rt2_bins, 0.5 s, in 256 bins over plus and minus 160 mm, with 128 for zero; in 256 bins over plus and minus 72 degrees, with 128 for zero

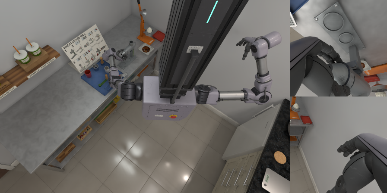R 313 -486 676, 0 0 -100, 100 0 0, 96, tips 15 -12 123, 26 105 124, 5 106 125, -16 106 122, -40 102 103. L 696 318 170, 80 -60 -2, 21 25 94, 49, tips 14 -16 124, 23 -79 125, 5 -81 125, -13 -73 121, -33 -73 109. Base. Camera -467 182 1475, 46 -6 -88, 1 -100 7

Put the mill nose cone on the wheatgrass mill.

0 128 128 128 128 128 128 0 128 128 128 128 128 128 128 128 128 128 128 128 128 128 128 127 128 130 182 91 117 163 128 128 128 128 128 128 128 128 128 128 128 128 128 128 128 128 128 128
